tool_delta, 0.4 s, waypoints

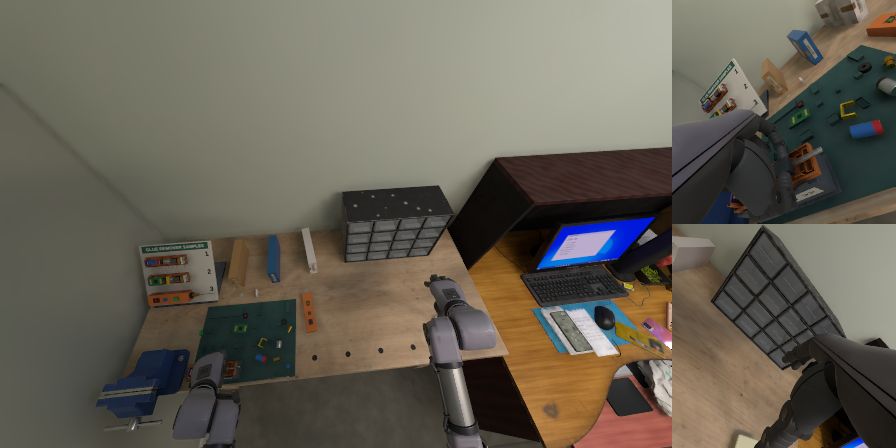R 309 697 240, 21 97 10, -7 -9 99, 96, tips 15 -12 123, 26 105 124, 5 106 125, -16 106 122, -40 102 103. L -368 860 78, -15 99 2, 28 7 -96, 6, tips 15 -31 108, 22 -59 110, 5 -45 63, -12 -43 56, -28 -40 51. Base. Camera 1804, 0 79 62, 100 0 0

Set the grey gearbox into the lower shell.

R500500500t500500500i500500500r500500500 L500500500499501500503t500502500i500498500m500500500r500502500l500500500 B500500500
